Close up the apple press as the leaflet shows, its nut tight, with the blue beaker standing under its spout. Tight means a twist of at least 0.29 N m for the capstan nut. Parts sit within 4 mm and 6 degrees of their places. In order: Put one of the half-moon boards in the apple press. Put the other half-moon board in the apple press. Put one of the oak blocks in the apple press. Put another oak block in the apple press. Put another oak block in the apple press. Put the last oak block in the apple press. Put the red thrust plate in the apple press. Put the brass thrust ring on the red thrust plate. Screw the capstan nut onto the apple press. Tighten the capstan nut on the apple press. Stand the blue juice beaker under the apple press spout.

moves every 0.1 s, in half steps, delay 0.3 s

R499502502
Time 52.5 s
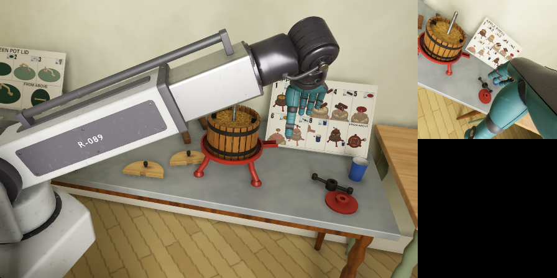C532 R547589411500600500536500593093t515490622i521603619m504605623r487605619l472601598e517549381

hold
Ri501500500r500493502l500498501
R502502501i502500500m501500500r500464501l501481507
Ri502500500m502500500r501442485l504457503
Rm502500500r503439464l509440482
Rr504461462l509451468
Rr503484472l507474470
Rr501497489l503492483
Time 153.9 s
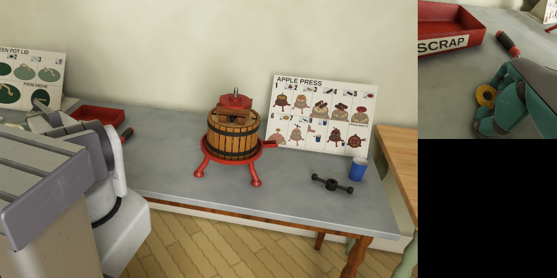C532 R365695537491595529595500531020t517521605i517575605m506537587r491531578l482532570e359641491

Rt502520493i504482491m500498496l502499496
Ri503483492m500498496r500499496l502499496
R502494501t502520492i503482492m500498496r500499496l502500496
R502484501m500498496r500499496l501500496
R504470500m500499496r500499496l501499496
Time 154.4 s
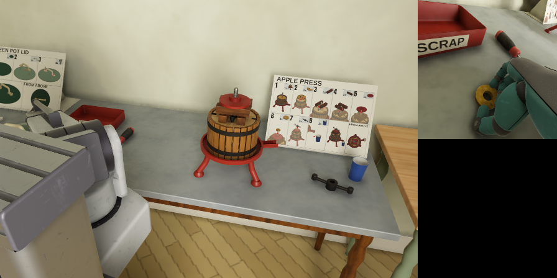C532 R365695537491595529595500531016t517522605i517572605m506535584r492531575l482532567e359641491

R513458499i503482491m500499496r500499496l501499496
R533446497499498502500t501518493m500499496r500499496l501500496
R558438494498494503500m500499496r500499496
R576436492496492502500m501499496r500499496
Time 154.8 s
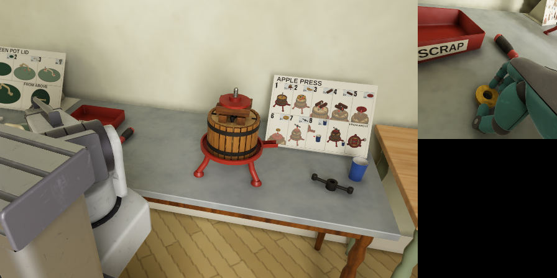C532 R365691537491595529595500531013t517524605i517572605m506533579r492529571l483531562e359638491

R587438489496492502500m501500496r500500496l500500499
R591442491496492502500
R594446491494490501500
R594446491494490501500t500518493m500501498r500501497
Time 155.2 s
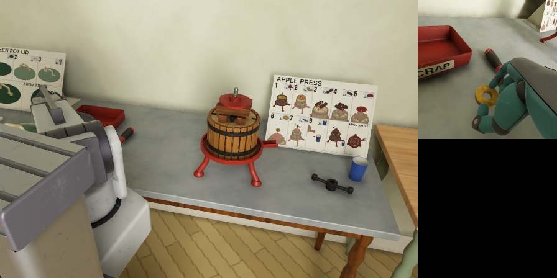C532 R379676536488596527594502535012t518524605i517572605m507532573r492528567l484531558e376622488

R594446491495492504500
R595448489495492504500
R595448489494490501500
R594448491494490501500
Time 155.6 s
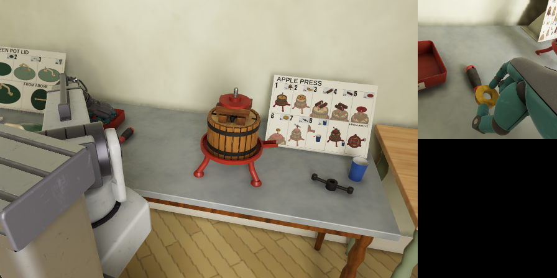C532 R396665534485596522591505541013t518524605i517572605m507532571r492528565l483531557e391613485

R595450492494490501500
R595450489494490501500
R596450487494490501500
R594450486497490501500
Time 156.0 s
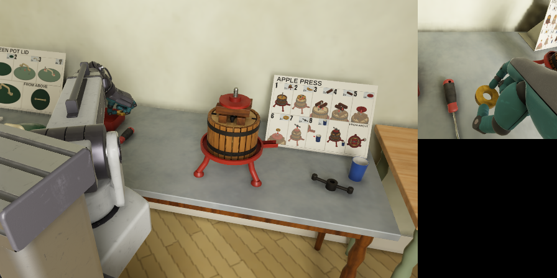C532 R417653532481597517588509547013t517524605i517572605m507533570r492529564l483531557e411601483

R594450486497490501500
R593450484498492499500
R592450482498492499500
R593452481498492499500
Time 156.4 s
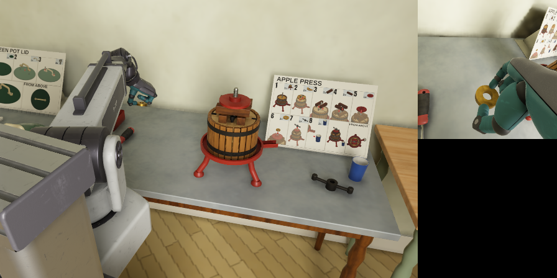C532 R438641529478597511583512554013t517524606i517572605m507533570r492529564l483531557e430591480

R594452479501490498500t500517493i504481490
R593454476503490499500
R593456474504492498500
R594456472504492498500
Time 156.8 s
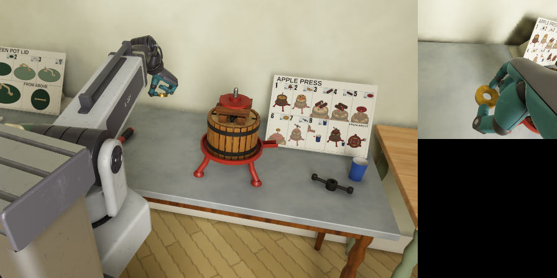C532 R459629526478597508579513559013t517524606i517572605m507533570r492529564l483531557e447582477

R593456469504492498500
R594460465507494497500
R593464462508494498500
R594466460508492498500
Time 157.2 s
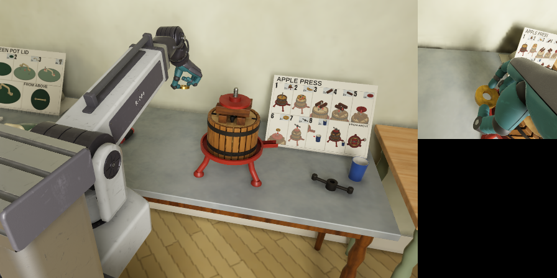C532 R479618520478597509575511566013t516524606i519571605m507533570r492529564l483531557e465574471

R593468457508494498500
R592474456510494499500
R587480456510494499500
R573490463508496498500
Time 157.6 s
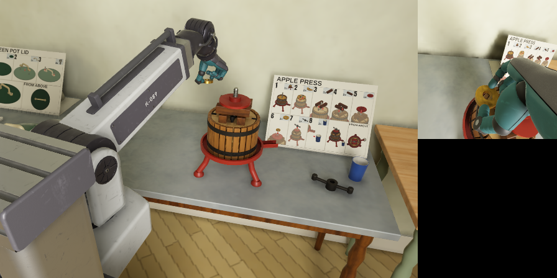C532 R500609512478597513571507570013t516524606i519571605m507533570r492529564l483531557e483568462

R549504475506498499500
R527512487504500500500
hold
hold
